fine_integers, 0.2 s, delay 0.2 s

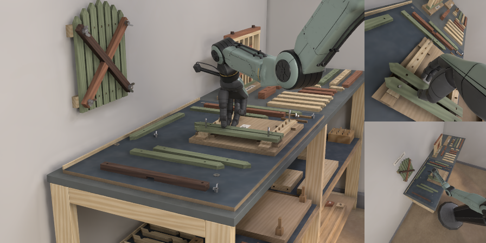R 334 -593 69, 11 23 -97, -48 -84 -26, 37, tips 20 28 149, 31 83 150, 8 84 150, -13 49 79. Base. Camera 519 1037 580, -2 -96 -29, -100 3 -2
33398,-59303,6916,-27887,7370,-719,3651,1971,2790,14875,3068,8335,15007,846,8367,15027,-1345,4881,7901,0,0,0

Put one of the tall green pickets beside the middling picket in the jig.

33372,-59290,11281,-27887,7370,-718,3693,1975,2802,14876,3065,8343,15005,847,8354,15028,-1346,4875,7866,-3,0,-2
